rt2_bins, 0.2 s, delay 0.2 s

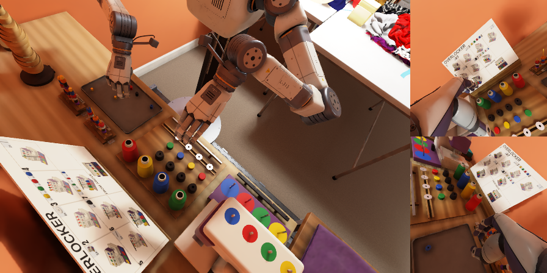R 492 -29 901, 0 0 -100, 77 64 0, 22, tips 15 29 124, 24 65 125, 6 65 125, -10 40 66, -21 39 59. L 501 291 1073, 0 0 -100, -100 0 0, 96, tips 15 12 123, 21 -106 124, 4 -106 125, -13 -107 122, -28 -104 102. Base. Camera 790 448 1550, -50 -19 -85, -65 73 22

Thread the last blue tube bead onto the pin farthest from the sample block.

0 104 139 109 128 128 128 198 128 128 128 128 128 128 128 128 128 128 128 128 128 128 128 128 128 128 128 128 128 0 128 128 128 128 128 128 128 128 128 128 128 128 128 128 128 128 128 128
